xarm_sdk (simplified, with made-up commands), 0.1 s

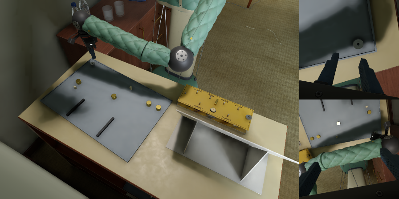R 736 -84 1364, 0 0 -100, 0 -100 0, 110. L 645 -249 923, 0 0 -100, -50 -87 0, 38. Camera 1184 457 1660, -49 -30 -82, -53 85 1
right.set_servo_cartesian([735.9, -83.6, 1364.3, 180.0, 0.1, 0.0])
right.set_gripper_position(850)
left.set_servo_cartesian([645.1, -249.3, 922.6, -179.8, 0.2, -29.9])
left.set_gripper_position(293)

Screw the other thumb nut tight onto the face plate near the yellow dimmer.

right.set_servo_cartesian([736.1, -83.3, 1364.2, 180.0, 0.1, 0.0])
left.set_servo_cartesian([647.3, -271.8, 911.8, -179.9, -0.2, -29.4])
